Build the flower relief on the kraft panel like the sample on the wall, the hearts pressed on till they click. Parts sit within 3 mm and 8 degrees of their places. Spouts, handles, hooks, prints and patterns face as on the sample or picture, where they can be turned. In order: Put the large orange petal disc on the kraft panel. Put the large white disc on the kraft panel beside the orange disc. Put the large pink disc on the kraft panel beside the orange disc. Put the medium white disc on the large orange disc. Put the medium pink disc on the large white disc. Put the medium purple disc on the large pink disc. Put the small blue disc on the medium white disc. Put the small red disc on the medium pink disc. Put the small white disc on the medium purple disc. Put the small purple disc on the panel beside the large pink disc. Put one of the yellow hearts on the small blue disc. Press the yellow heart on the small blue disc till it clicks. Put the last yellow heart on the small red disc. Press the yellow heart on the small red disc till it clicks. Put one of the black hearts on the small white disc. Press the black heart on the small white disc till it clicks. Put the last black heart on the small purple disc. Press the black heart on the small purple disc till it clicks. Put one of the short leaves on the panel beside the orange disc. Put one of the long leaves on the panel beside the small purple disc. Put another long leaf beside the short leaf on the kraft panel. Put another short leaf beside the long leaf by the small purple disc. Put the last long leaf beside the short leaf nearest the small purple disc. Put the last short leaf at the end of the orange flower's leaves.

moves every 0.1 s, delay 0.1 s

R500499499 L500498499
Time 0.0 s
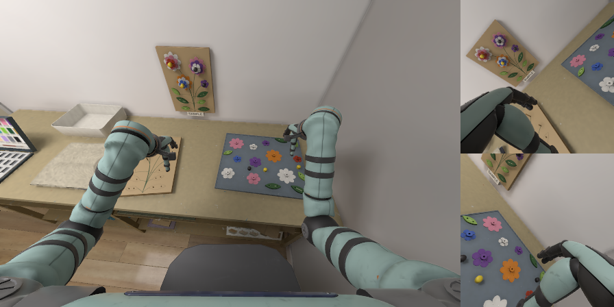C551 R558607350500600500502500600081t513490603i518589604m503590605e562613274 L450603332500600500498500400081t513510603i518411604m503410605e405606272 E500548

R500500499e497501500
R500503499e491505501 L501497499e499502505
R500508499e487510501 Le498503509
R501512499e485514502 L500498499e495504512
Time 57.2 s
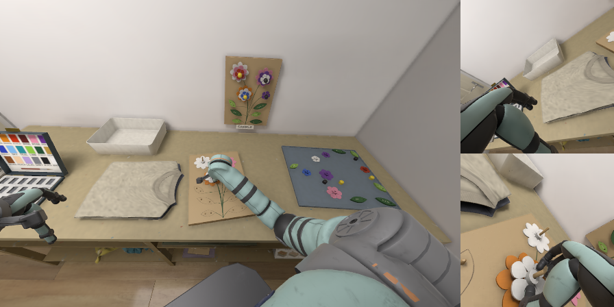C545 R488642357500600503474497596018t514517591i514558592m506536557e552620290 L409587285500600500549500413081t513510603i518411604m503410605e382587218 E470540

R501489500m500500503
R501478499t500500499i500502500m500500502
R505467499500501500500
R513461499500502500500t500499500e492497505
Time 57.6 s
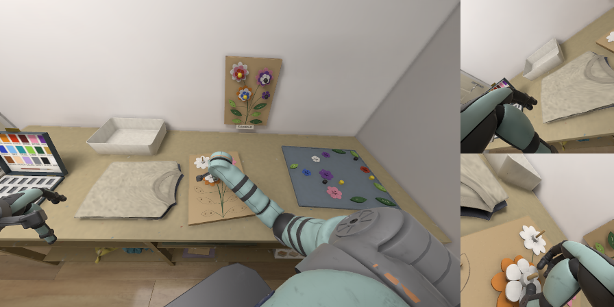C545 R488638357500600503474497596016t514519591i514559592m505537562e550620291 L409587285500600500549500413081t513510603i518411604m503410605e382587218 E470540

R529473499499504500500e506501499
R546489499499507500500e519505491
R553497499499508500500e525506488
R554499500499508500500e526504487
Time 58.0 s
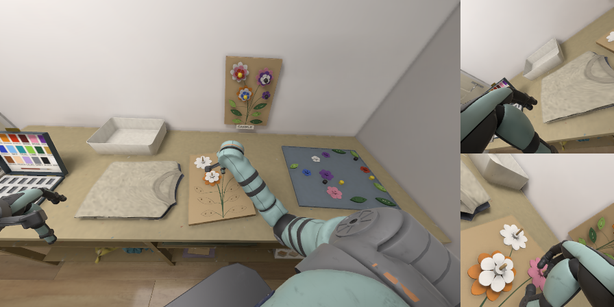C545 R500627356499600502480498598018t514518591i514561592m505537562e553621289 L409587285500600500549500413081t513510603i518411604m503410605e382587218 E470540

R554499501499507499500e527502488
R553499502499507499500e527500489
R553499503499508499500e527499490
R553499504500508499500
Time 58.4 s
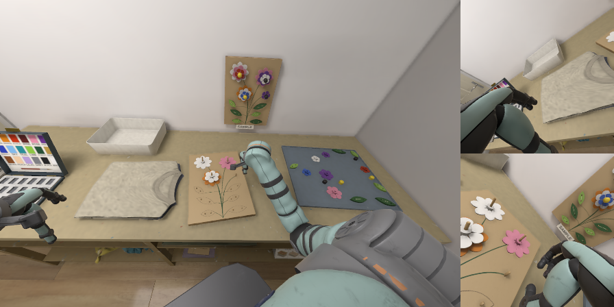C545 R524627357499600501491499600018t514518591i514561592m505537562e565622284 L409587285500600500549500413081t513510603i518411604m503410605e382587218 E470540

R552499504500507500500
R552499504500507500500
R553499501500507499500
R553499498500508499500
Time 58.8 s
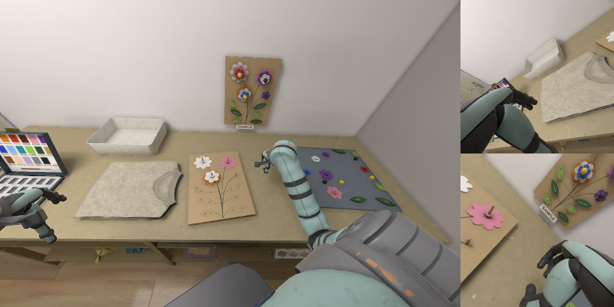C545 R547627359499600500502500600018t514518591i514561592m505537562e577620279 L409587285500600500549500413081t513510603i518411604m503410605e382587218 E470540

R552498495500508500500
R551498492500507500500
R551499488500507499500
R551500486500507499500
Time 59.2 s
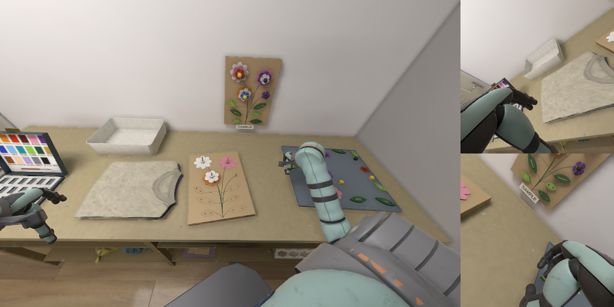C545 R570627357499600500514500599018t514518591i514561592m505537562e587618271 L408587285500600500549500413081t513510603i518411604m503410605e382587218 E470540

R551501486500507499500
R550502486500507499500
R550503486500507500500
R550505485500508500500
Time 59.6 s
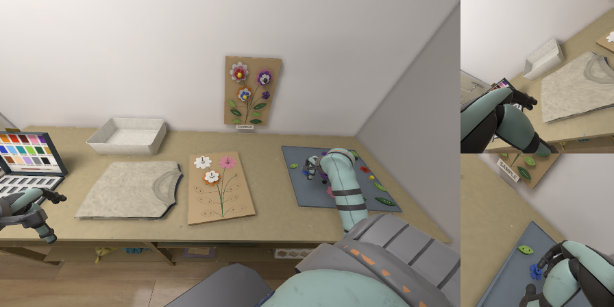C545 R593628351500600500524500597018t514518591i514561592m505537562e595614261 L408587285500600500549500413081t513510603i518411604m503410605e382588218 E470540

R549507485501508499500
R548508485501508499500
R546509486500507499500
R541510488500506499500
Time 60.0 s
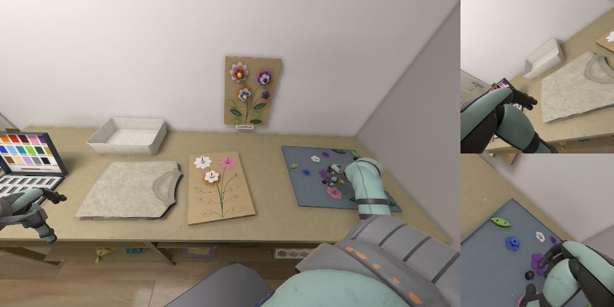C545 R615631344500600501535500594018t514518591i514561592m505537562e600611253 L408587285500600500549500413081t513510603i518411604m503410605e382588218 E470540

R526513492500504500500
R511514496500502500500
R502509498
R499502499
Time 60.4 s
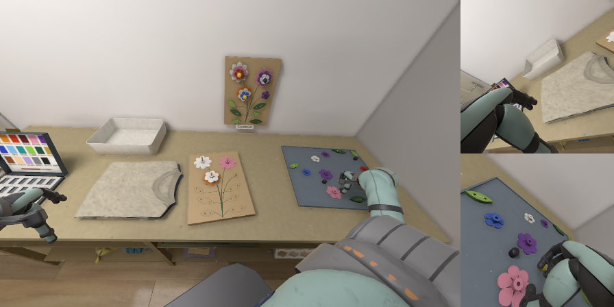C545 R627638341499600500541500591018t514518591i514561592m505537562e600610250 L408587285500600500549500413081t513510603i518411604m503410605e382588218 E470540

hold
hold
hold
R500504499
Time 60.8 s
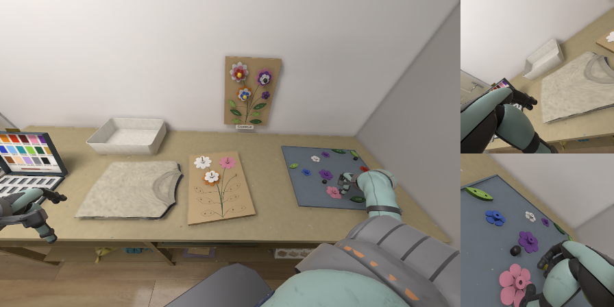C545 R627639341500600500541500591018t514518591i514561592m505537562e600611250 L408587285500600500549500413081t513510603i518411604m503410605e382588218 E470540

R500511499
R499516499
R499517499
R500513499
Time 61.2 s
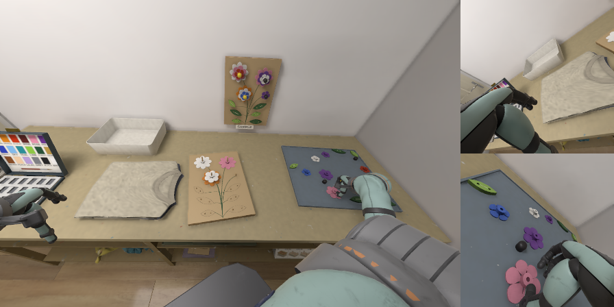C545 R627645341500600500541500591018t514518591i514561592m505537562e599612250 L408587285500600500549500413081t513510603i518411604m503410605e382588218 E470540

R500508499
R500503499
hold
R500499498
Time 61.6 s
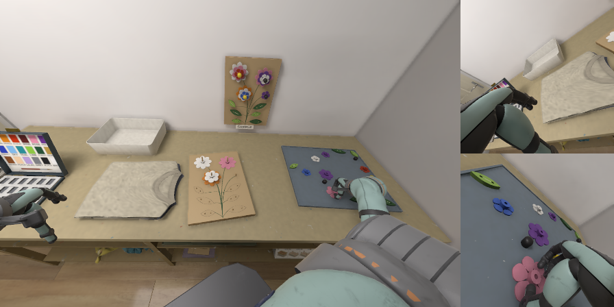C545 R627648341500600500541500591018t514518591i514560592m505537562e597613250 L408587285500600500549500413081t513510603i518411604m503410605e382588218 E470540

Rt500503500i500497500
Rt501505500i501495500
Ri501495500
Ri500495500
Rt500497500i500495500
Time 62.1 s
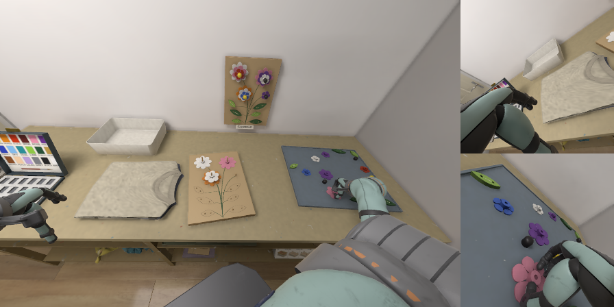C545 R627648341500600500541500591012t514522591i515556592m505537562e597613250 L408587285500600500549500413081t513510603i518411604m503410605e382588218 E470540

Ri500495500
Ri500495500
Ri501495500
Ri501495500
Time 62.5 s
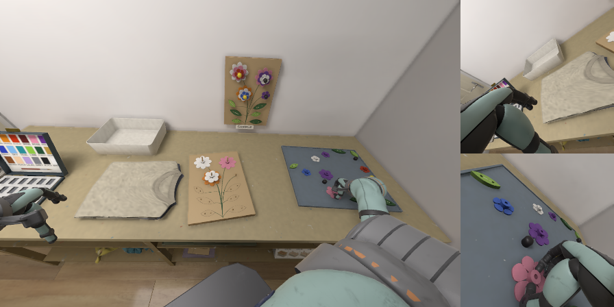C545 R627648341500600500541500591011t514520591i515550592m505537562e597613250 L408587285500600500549500413081t513510603i518411604m503410605e382588218 E470540

Ri501495500
Rt500501500i500499500
Rt500504499i500499499m500500499
Rt500506498i500498498m500500497
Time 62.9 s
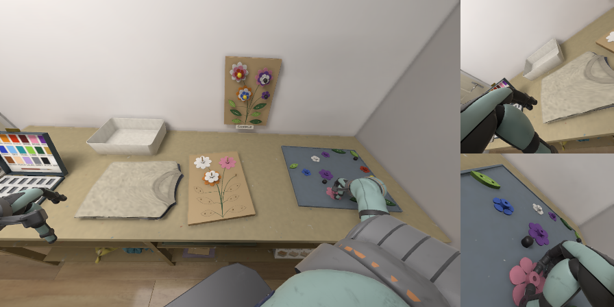C545 R627648341500600500541500591010t514519591i516546592m505537562e597613250 L408587285500600500549500413081t513510603i518411604m503410605e382588218 E470540

Ri500496498
Rm500500497
Ri501495498m500500497
hold
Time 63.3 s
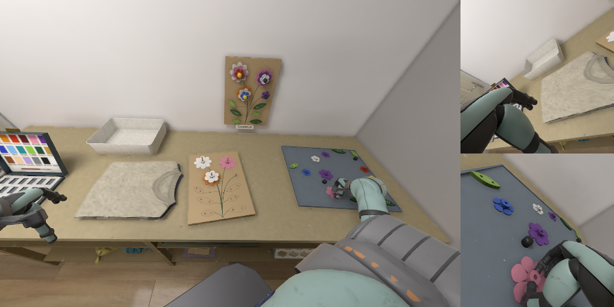C545 R627648341500600500541500591008t514522591i515548592m505537559e597613250 L408587285500600500549500413081t513510603i518411604m503410605e382588218 E470540

hold
R500498499m500500497
R500496499
R500491499e500500502
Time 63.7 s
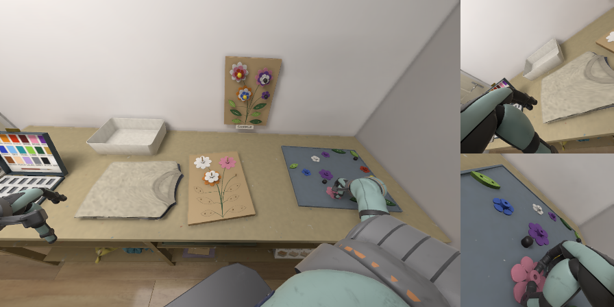C545 R627648341500600500541500591008t514522591i515548592m505537555e597613250 L408587285500600500549500413081t513510603i518411604m503410605e382588218 E470540

R499484500e502499502
R496472501e506496503
R490464502500499500500
R476468506500497500500
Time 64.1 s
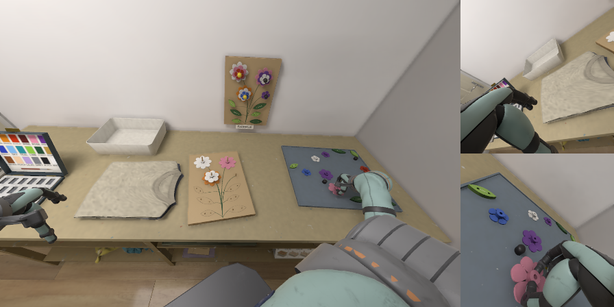C545 R626639341500600500541500591008t514522591i515548592m505537554e598612250 L408587285500600500549500413081t513510603i518411604m503410605e382588218 E470540

R461477511500495500500
R454484514500495500500
R451488515500495500500
R450490514500494500500
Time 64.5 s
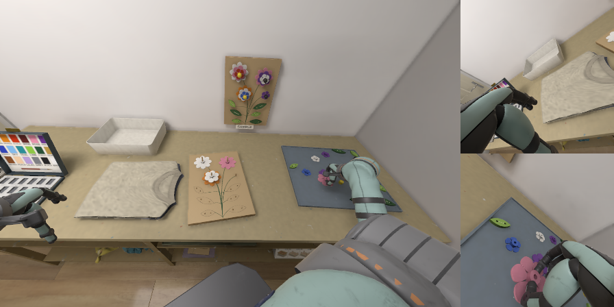C545 R608630347501600500535500594008t514522591i515548592m505537554e598612255 L408587285500600500549500413081t513510603i518411604m503410605e382588218 E470540

R451492513500494501500
R451493511500495501500
R450494511500495501500e480509522
R449495511500494501500e477509522
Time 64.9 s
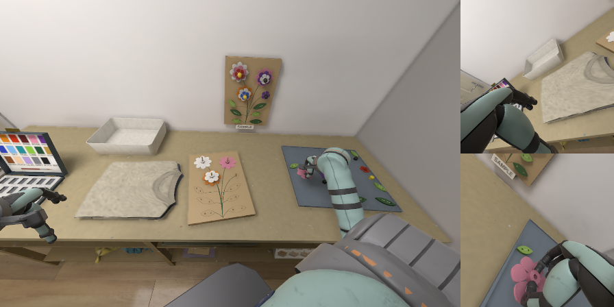C545 R586628353501600500527500596008t514522591i515548592m505537554e593616264 L408587285500600500549500413081t513510603i518411604m503410605e382587218 E470540

R450496510500494500500e478508521
R450498509500494500500
R449498509500494501500
R449498509500495501500
